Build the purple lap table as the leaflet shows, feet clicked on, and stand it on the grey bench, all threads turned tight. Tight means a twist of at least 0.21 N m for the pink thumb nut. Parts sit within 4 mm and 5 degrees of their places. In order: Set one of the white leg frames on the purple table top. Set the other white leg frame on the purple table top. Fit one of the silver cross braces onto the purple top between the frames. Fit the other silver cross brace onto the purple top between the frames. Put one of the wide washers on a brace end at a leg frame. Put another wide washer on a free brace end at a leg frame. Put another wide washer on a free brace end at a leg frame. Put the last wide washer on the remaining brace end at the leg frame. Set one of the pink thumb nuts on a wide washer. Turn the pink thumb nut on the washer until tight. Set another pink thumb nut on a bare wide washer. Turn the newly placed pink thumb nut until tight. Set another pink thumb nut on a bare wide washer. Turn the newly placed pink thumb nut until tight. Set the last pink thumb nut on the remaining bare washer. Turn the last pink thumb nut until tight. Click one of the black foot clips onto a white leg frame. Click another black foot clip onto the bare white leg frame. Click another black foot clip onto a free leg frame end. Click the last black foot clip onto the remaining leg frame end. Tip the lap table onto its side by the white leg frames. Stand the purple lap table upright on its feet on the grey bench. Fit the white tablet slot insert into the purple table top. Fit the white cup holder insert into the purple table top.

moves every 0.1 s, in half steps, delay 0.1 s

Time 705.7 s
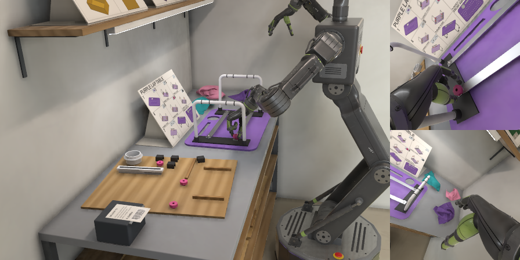C522 R613584802500600500409500542096t515488623i521606624m504606625r487607622l472604602e690583818 L540677678496599487595500469015t503474625i527433626m506455570r490459562l479460556e570615599

Lt512502499i489499499
Lt507494499i495507499
Lt503487498i499514498
Lt501485497i501515497
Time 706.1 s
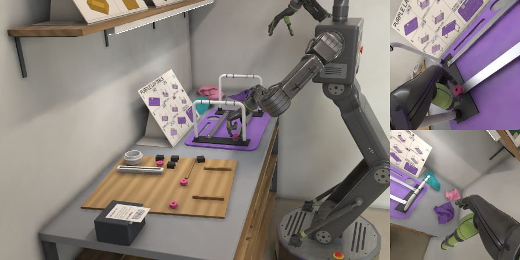C522 R613584802500600500409500542096t515488623i521606624m504606625r487607622l472604602e690583818 L540677678496599487595500469014t515474624i516434625m506455570r490459562l479460556e570615599

Lt498486497i502514497
Lt497486497
Lt497485497i504514496
Lt497484497i505514496
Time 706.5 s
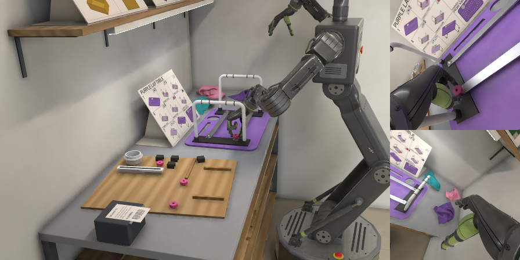C522 R613584802500600500409500542096t515488623i521606624m504606625r487607622l472604602e690583818 L540677678496599487595500469013t512473625i517435626m506455570r490459562l479460556e570615599

Lt497483497i505515496
Lt498483497i504515496
Lt500482497i502515496
Lt501482498i500515496
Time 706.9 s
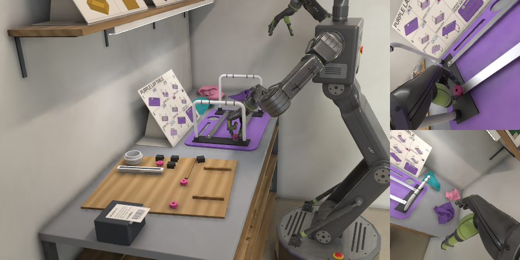C522 R613584802500600500409500542096t515488623i521606624m504606625r487607622l472604602e690583818 L540677678496599487595500469008t504470625i526439626m506455570r490459562l479460556e570615599

Li498514496
Lt496499500i503500500
Lt494502499i504497500
Lt496503499i503496500
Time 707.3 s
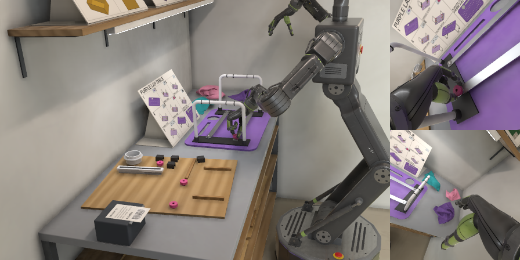C522 R613584802500600500409500542096t515488623i521606624m504606625r487607622l472604602e690583818 L540676678496599487595500469005t499468625i531440625m506455570r490459562l479460556e570615599

Lt502506500i497494500
Lt510508500i490492500
Lt515508500i485492500
Lt514504500i487496500
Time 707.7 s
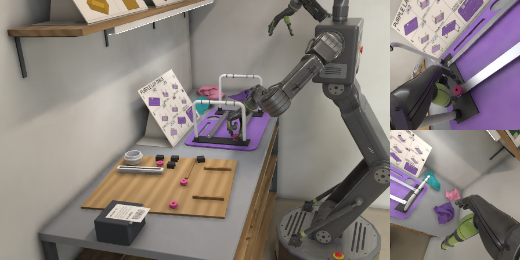C522 R613584802500600500409500542096t515488623i521606624m504606625r487607622l472604602e690583818 L540677678496599487595500469017t506475625i523432626m506455570r490459562l479460556e570615599

Lt509498499i493503499
Lt504489498i498511498
Lt502485497i501516497
Lt498486497i502514497
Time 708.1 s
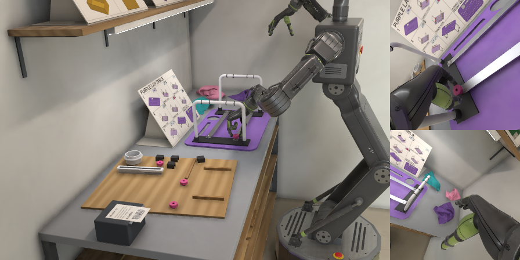C522 R613584802500600500409500542096t515488623i521606624m504606625r487607622l472604602e690583818 L540677678496599487595500469013t514473624i515435625m506455570r490459562l479460556e570615599

hold
Lt497486497i503513496
Lt497485497i504514496
Lt497484497i505514496
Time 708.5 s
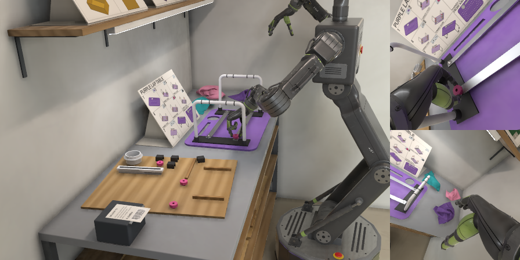C522 R613584802500600500409500542096t515488623i521606624m504606625r487607622l472604602e690583818 L540677678496599487595500469012t511473624i518436625m506455570r490459562l479460556e570615599

Lt497483497i504515496
Lt499483497i503515496
Lt500483497i501515496
Lt501483498i499515496
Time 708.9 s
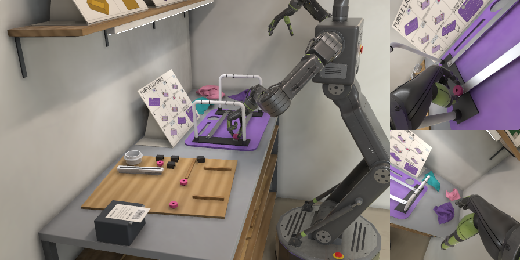C522 R613584802500600500409500542096t515488623i521606624m504606625r487607622l472604602e690583818 L540676678496599487595500469007t504470624i527439625m506455570r490459562l479460556e570615599

Lt495497500i503502500
Lt495500500i505499500
Lt495501499i504497500
Lt500504500i500495500
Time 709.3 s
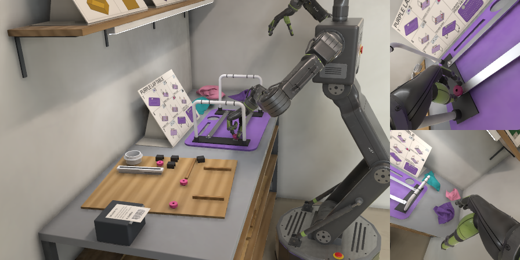C522 R613584802500600500409500542096t515488623i521606624m504606625r487607622l472604602e690583818 L540677678496599487595500469006t497468624i532440625m506455570r490459562l479460556e570615599

L502500498t507508500i493492500
Lt514509500i487492500
Lt515507500i485494500
Lt510500499i490500499
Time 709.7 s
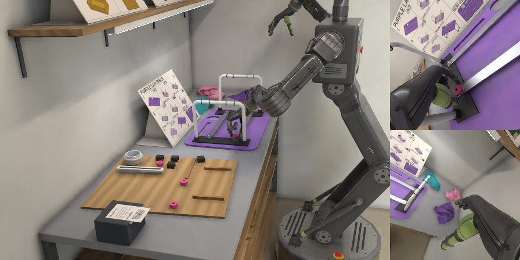C522 R613584802500600500409500542096t515488623i521606624m504606625r487607622l472604602e690583818 L541677678496599487595500469019t510477625i520431626m506455570r490459562l479460556e570615599

Lt505492499i496508499
L500498498t503485497i501515497
Lt499486497i502515497
Li502514497
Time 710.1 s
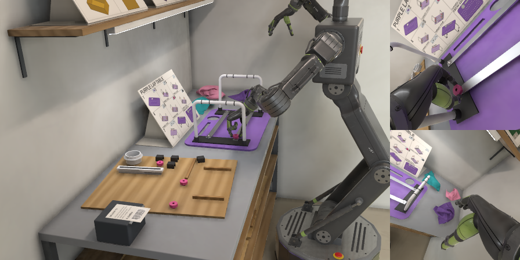C522 R613584802500600500409500542096t515488623i521606624m504606625r487607622l472604602e690583818 L540677678496599487595500469013t514473624i516435625m506455570r490459562l479460556e570615599

Lt498487497i503514496
Lt497486497
Lt496485497i504514496
Lt496484497i504515496
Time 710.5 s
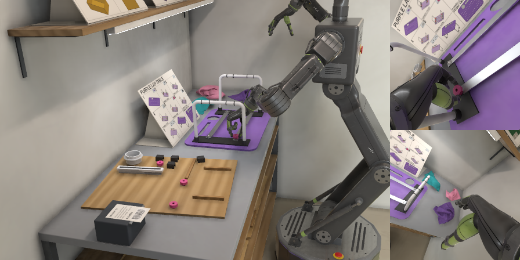C522 R613584802500600500409500542096t515488623i521606624m504606625r487607622l472604602e690583818 L540677678496599487595500469012t510473624i519436625m506455570r490459562l479460556e570615599

Lt497483497i504515496
Lt499482498i502516496
Li500516496
Lt496496500i504503500
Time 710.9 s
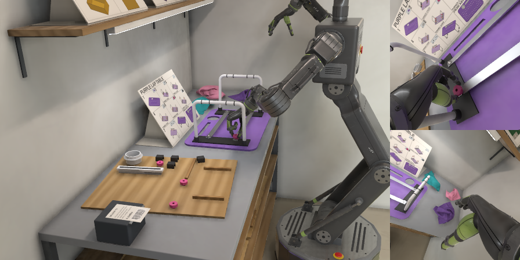C522 R613584802500600500409500542096t515488623i521606624m504606625r487607622l472604602e690583818 L540677678496599487595500469006t503469625i527439626m506455570r490459562l479460556e570615599

Lt495499500i504501500
Lt494501499i504498499
Lt497503499i501497499
Lt504506500i496494500
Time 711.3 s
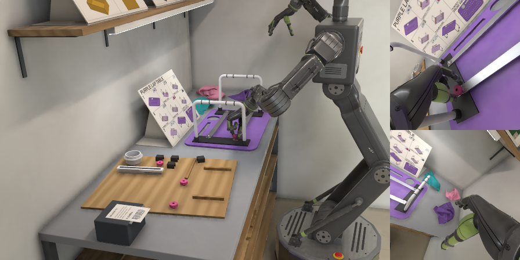C522 R613584802500600500409500542096t515488623i521606624m504606625r487607622l472604602e690583818 L540677678496599487595500469007t497469624i532439625m506455570r490459562l479460556e570615599

Lt512509500i489492500
Lt516508500i485493500
Lt513503499i488497500
Lt507495499i494505499
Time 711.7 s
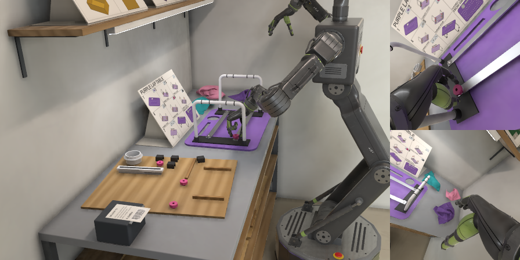C522 R613584802500600500409500542096t515488623i521606624m504606625r487607622l472604602e690583818 L541677678496599487595500469019t512477624i517430625m506455570r490459562l479460556e570615599

Lt503488498i499513498
Lt502485497i501516497
Lt498487497i502514497
Lt498487497
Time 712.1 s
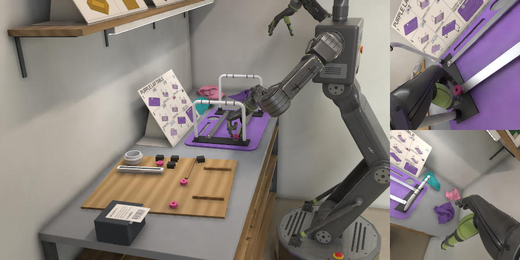C522 R613584802500600500409500542096t515488623i521606624m504606625r487607622l472604602e690583818 L540677678496599487595500469013t514473624i516435625m506455570r490459562l479460556e570615599

Lt497486497i503514496
Lt497485497i504514496
Lt496484497i505515496
Lt497483497i505516496
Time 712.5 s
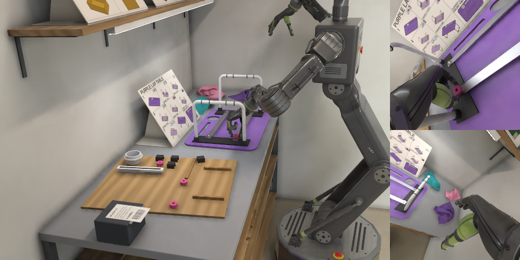C522 R613584802500600500409500542096t515488623i521606624m504606625r487607622l472604602e690583818 L540677678496599487595500469011t509472624i520436626m506455570r490459562l479460556e570615599

Lt498483498i503516496
Lt500483498i501516496
Lt502483498i498515496
Lt496498500i503502500
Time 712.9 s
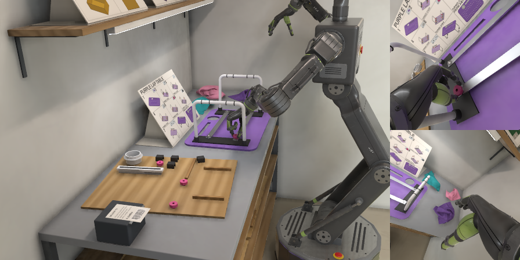C522 R613584802500600500409500542096t515488623i521606624m504606625r487607622l472604602e690583818 L540677678496599487595500469005t502468625i529440626m506455570r490459562l479460556e570615599

Lt495501500i504499500
Lt496502499i504498499
Lt501505499i499495499
Lt508508500i491492500
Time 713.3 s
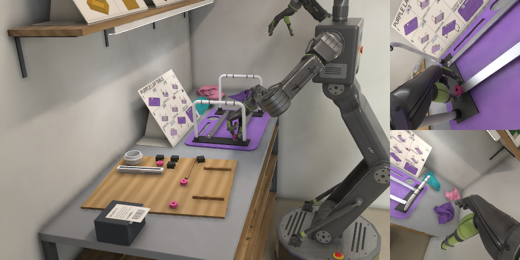C522 R613584802500600500409500542096t515488623i521606624m504606625r487607622l472604602e690583818 L540677678496599487595500469008t497469624i532438625m506455570r490459562l479460556e570615599

Lt514509500i485492500
Lt515506500i486494500
Lt510499499i492502499
Lt505490498i497510498
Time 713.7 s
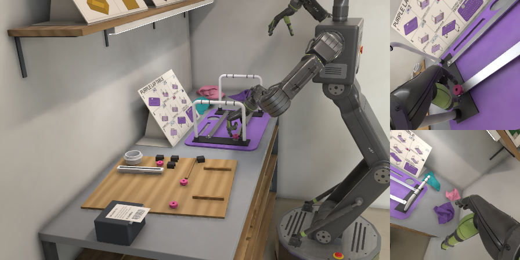C522 R613584802500600500409500542096t515488623i521606624m504606625r487607622l472604602e690583818 L541677678496599487595500469019t514477624i516431625m506455570r490459562l479460556e570615599

Lt502485497i500515497
Lt498486497i501515497
Li503514497
Lt498486497
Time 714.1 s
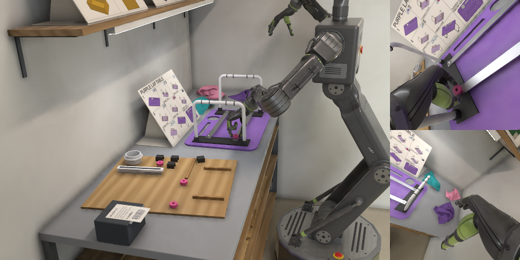C522 R613584802500600500409500542096t515488623i521606624m504606625r487607622l472604602e690583818 L540677678496599487595500469013t513473624i515435625m506455570r490459562l479460556e570615599

Lt497486497i504514496
Lt496485497i504515496
Lt496484497i504515496
Lt497483497i504516496
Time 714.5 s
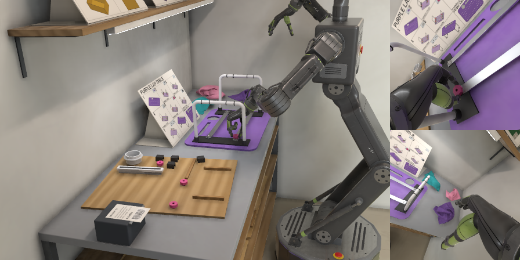C522 R613584802500600500409500542096t515488623i521606624m504606625r487607622l472604602e690583818 L540677678496599487595500469011t508472624i522436626m506455570r490459562l479460556e570615599

Lt499482498i502516496
Lt501482498i500516496
Lt495496500i503503500
Lt495499499i504500500
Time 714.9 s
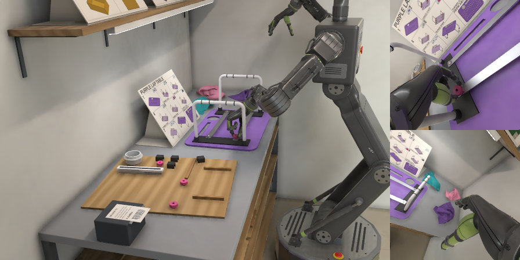C522 R613584802500600500409500542096t515488623i521606624m504606625r487607622l472604602e690583818 L540676678496599487595500469006t501468625i529440626m506455570r490459562l479460556e570615599

Lt495501499i504499499
Lt499504500i501497500
Lt505507500i494493500
Lt513509500i488492500
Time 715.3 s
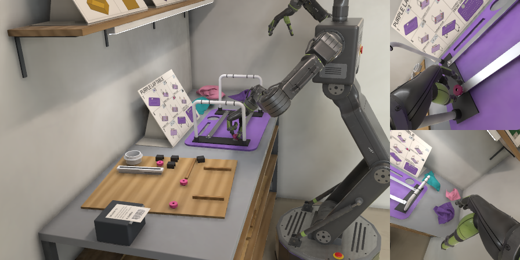C522 R613584802500600500409500542096t515488623i521606624m504606625r487607622l472604602e690583818 L540677678496599487595500469010t499471625i531436626m506455570r490459562l479460556e570615599

Lt516507500i485493500
Lt512502500i489499500
Lt506494499i495507499
Lt502486497i499514497
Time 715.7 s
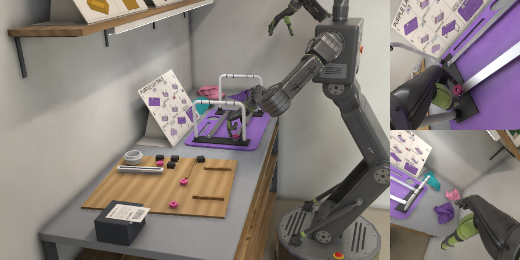C522 R613584802500600500409500542096t515488623i521606624m504606625r487607622l472604602e690583818 L540677678496599487595500469017t514476624i516432626m506455570r490459562l479460556e570615599

Lt501485497i501515497
Lt498486497i502514497
Li503514496
Lt497486497i504514496
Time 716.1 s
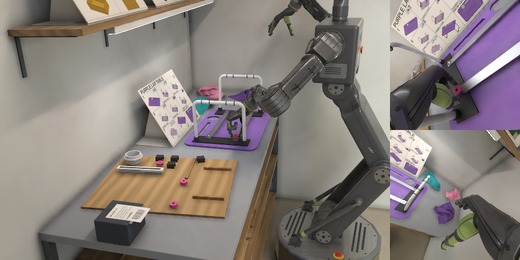C522 R613584802500600500409500542096t515488623i521606624m504606625r487607622l472604602e690583818 L540677678496599487595500469013t513473624i516435626m506455570r490459562l479460556e570615599

Lt497485497i505515496
Lt496484497
Lt497483497i504516495
Lt498482497i502516495
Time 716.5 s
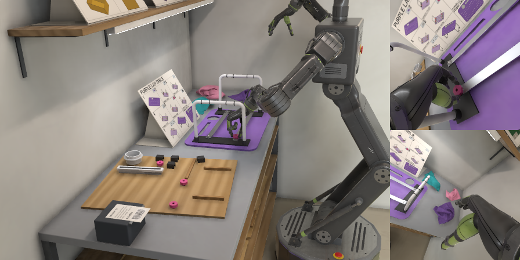C522 R613584802500600500409500542096t515488623i521606624m504606625r487607622l472604602e690583818 L540677678496599487595500469011t507471625i523436626m506455570r490459562l479460556e570615599

Li501517495
Lt502483498
Lt495498499i503502500
Lt493500499i503498500
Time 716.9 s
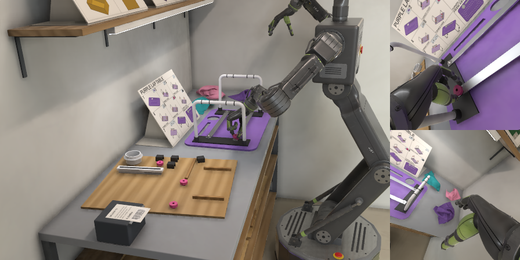C522 R613584802500600500409500542096t515488623i521606624m504606625r487607622l472604602e690583818 L540677678496599487595500469005t501468625i530440625m506455570r490459562l479460556e570615599

Lt495502499i502497500
Lt502506500i497494500
Lt510509500i490492500
Lt515508500i485493500
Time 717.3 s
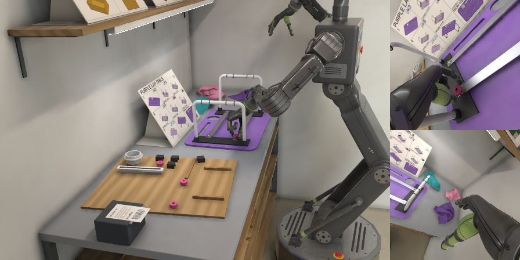C522 R613584802500600500409500542096t515488623i521606624m504606625r487607622l472604602e690583818 L540677678496599487595500469013t501472624i528434625m506455570r490459562l479460556e570615599

Lt514504500i487497500
Lt509497499i493504499
Lt504489498i498511498
Lt502485497i501515497
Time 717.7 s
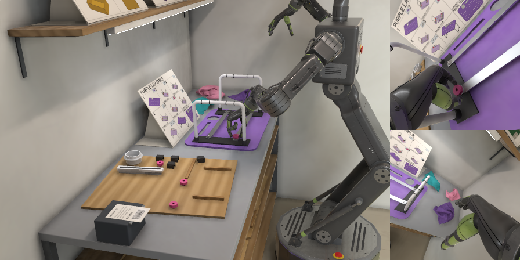C522 R613584802500600500409500542096t515488623i521606624m504606625r487607622l472604602e690583818 L540677678496599487595500469014t515474624i516434625m506455570r490459562l479460556e570615599

Lt498486498i502514497
Li503514497
Lt497486497
Lt497486497i504514496
Lt496485497i504515496
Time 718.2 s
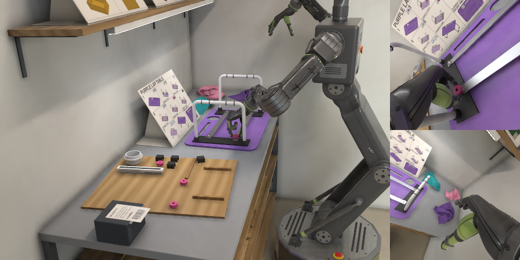C522 R613584802500600500409500542096t515488623i521606624m504606625r487607622l472604602e690583818 L540677678496599487595500469012t513473624i517435626m506455570r490459562l479460556e570615599

Lt496484497i505516496
Lt497483497
Lt498482497i502516495
Lt499482497i499516495
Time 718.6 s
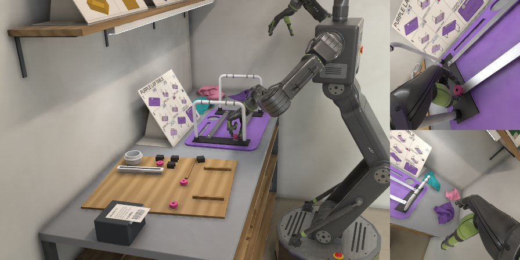C522 R613584802500600500409500542096t515488623i521606624m504606625r487607622l472604602e690583818 L540677678496599487595500469010t507471625i525438626m506455570r490459562l479460556e570615599

Lt501487499i499512497
Lt497493499i500506499
Lt493499499i504500500
Lt492500499i503498500
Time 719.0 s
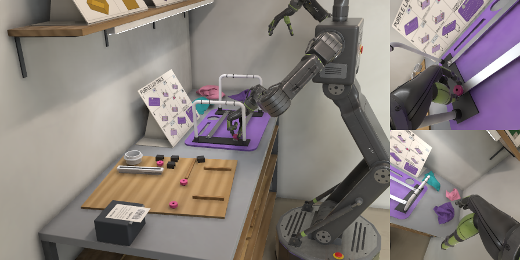C522 R613584802500600500409500542096t515488623i521606624m504606625r487607622l472604602e690583818 L540677678496599487595500469006t503469626i530440626m506455570r490459562l479460556e570615599

Lt498505499i499494500
Lt508508500i492492500
Lt515509500i486492500
Lt514506500i486495500
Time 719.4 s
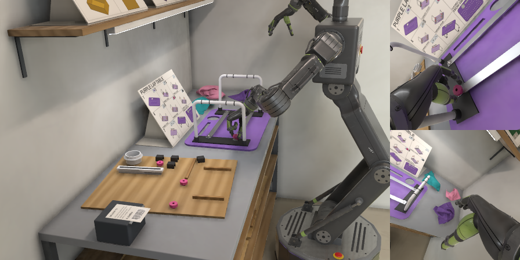C522 R613584802500600500409500542096t515488623i521606624m504606625r487607622l472604602e690583818 L540677678496599487595500469014t503473625i527434626m506455570r490459562l479460556e570615599

Lt499499500i501500500m500500501
Lt504500500i497499500m500501504r500501503l500501502
Lt504500499i497499499m500501504l500502503
Lr500501503
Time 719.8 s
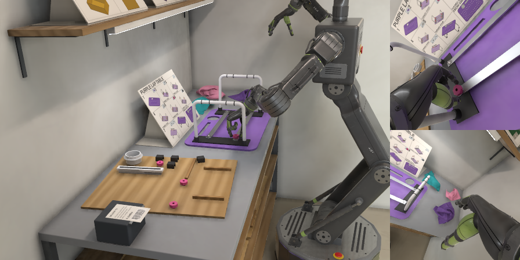C522 R613584802500600500409500542096t515488623i521606624m504606625r487607622l472604602e690583818 L540677678496599487595500469018t511476625i519430626m506456572r490459564l478460557e570615599

Lr500500502l500500502
Lt500502500i499499500l501500501
hold
L502500500500496500500
L502498500500488500500i500499500
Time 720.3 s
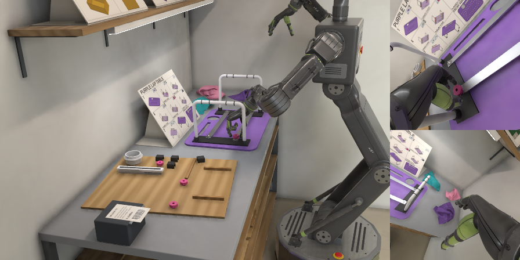C522 R613584802500600500409500542096t515488623i521606624m504606625r487607622l472604602e690583818 L540677678496599487595500469020t515478624i515429625m506456574r490460566l479461560e570615600

L500498500500480500500
L500498500500476500500
L502498500500472500500
L500498498498470500500
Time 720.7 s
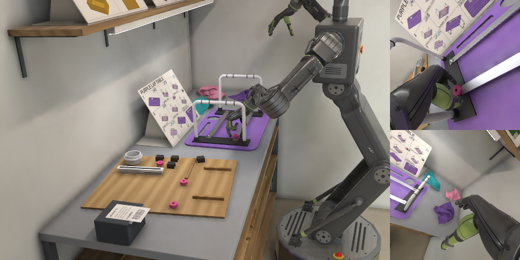C522 R613584802500600500409500542096t515488623i521606624m504606625r487607622l472604602e690583818 L540677678498599487599500485021t515478624i515428625m506456574r490460566l479461560e569619604

L500498498500470500500
L500498498500472500500
L500498498500472500500
L500498498500474500500e496510526
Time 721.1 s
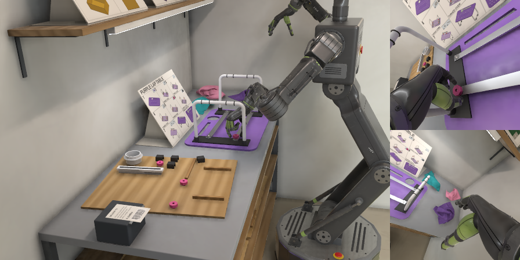C522 R613584802500600500409500542096t515488623i521606624m504606625r487607622l472604602e690583818 L541677678502599486600499507021t515478624i515428625m506456574r490460566l479461560e569623609

L500498498500478500500
L500498498500486500500
L500500498500492500500
L500500498500494500500
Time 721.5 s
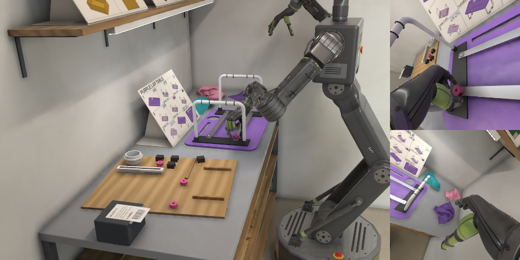C522 R613584802500600500409500542096t515488623i521606624m504606625r487607622l472604602e690583818 L541677678504599487598499521021t515478624i515428625m506456574r490460566l479461560e569624612

hold
hold
Lt500492500i500508500
Lt500488500i500511500
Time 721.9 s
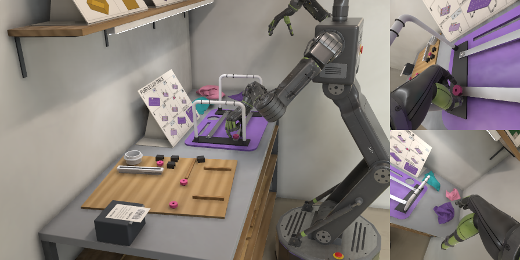C522 R613584802500600500409500542096t515488623i521606624m504606625r487607622l472604602e690583818 L541677678504599487597499524019t515477624i515429625m506456574r490460566l479461560e569625613

Lt500489500i500511500
Lt501490497i501509497r500500499l500500499
Lt502475490i504524490m500500497r500500497l500500498
Lt504462482i507536481l501500497
Lt504461481i507537481m500500497r500500497
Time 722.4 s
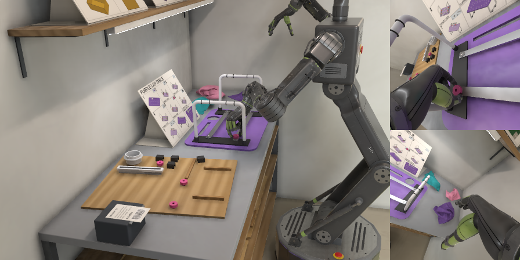C522 R613584802500600500409500542096t515488623i521606624m504606625r487607622l472604602e690583818 L541677678505599487597499523012t515472624i515434625m507456573r490460564l479461558e569625613

Lt504460481i507538481m500500497r500500497l501499497
L500496498500502500500i507538481m500500497r500500497
L500496500500506500500m500500497r500500497l500500498
L500498500500510500500i507538480m500500497r500500497l500500498
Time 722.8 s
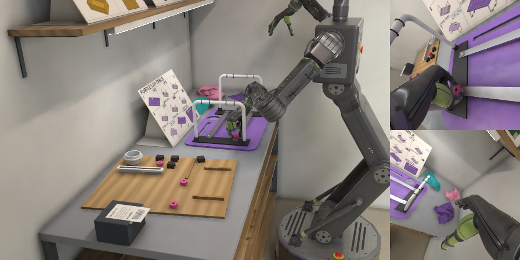C522 R613584802500600500409500542096t515488623i521606624m504606625r487607622l472604602e690583818 L541677678505599487597499523011t516471624i515434625m507456569r490460561l479460555e569625613

L500498498500510500500
L500496498500508500500m500500497r500499497l500499498
L500498498500506500500
L500498496500506500500t502462482i507538481m500500497
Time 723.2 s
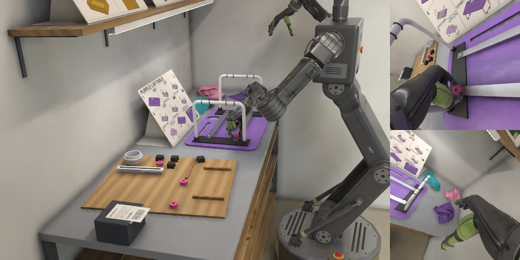C522 R613584802500600500409500542096t515488623i521606624m504606625r487607622l472604602e690583818 L541677678504599486599499516011t516471624i515435625m507456565r490459558l479460553e569624611

L500496496500506500500t502463483i506536482m500499498r500499499l500499499
L500498496500508500500t502461481i507538480
L500498496502514502500l500499499
L500498496502520502500r499499499
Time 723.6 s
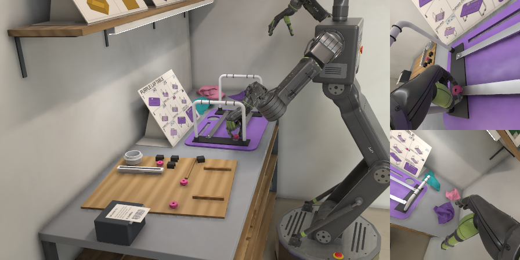C522 R613584802500600500409500542096t515488623i521606624m504606625r487607622l472604602e690583818 L541677678503599486599499511011t517471624i516435625m507455563r490458557l478459551e569623609

L500498496500522500500
L500498496500520500500
L500498496500520500500
L500498496500522500500
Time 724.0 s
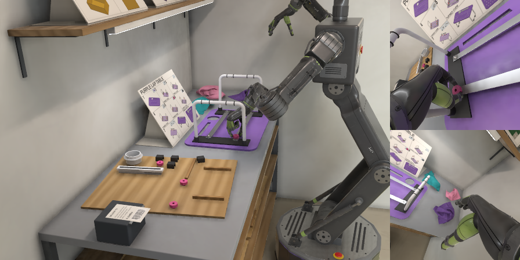C522 R613584802500600500409500542096t515488623i521606624m504606625r487607622l472604602e690583818 L541677678500599486600499495010t519470624i515435625m507455563r490458556l478459551e569620606

L500498496500522500500
L500498496500520500500t498462482r500499500
L500498496500514500500
L500498496500508500500
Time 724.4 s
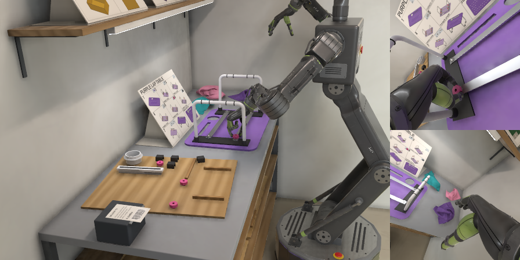C522 R613584802500600500409500542096t515488623i521606624m504606625r487607622l472604602e690583818 L541677678498599486598499481010t520470624i515435625m507455563r490457556l478459551e570618603

L500498496500508500500t496463482
L500498496500508500500
L500498496500508500500
L500498496500508500500
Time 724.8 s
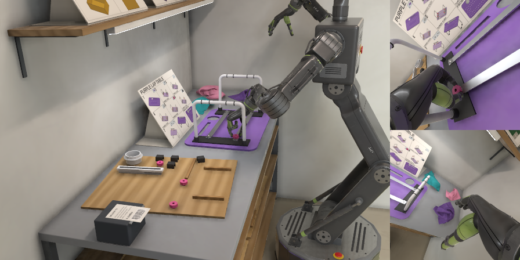C522 R613584802500600500409500542096t515488623i521606624m504606625r487607622l472604602e690583818 L541677678498599486597499476010t519470624i515435625m507455563r490457556l478459551e570617601

L500498496500508500500e497488494
L500498496500508500500
L500498496500508500500
L500498496500508500500t495463482i507539479
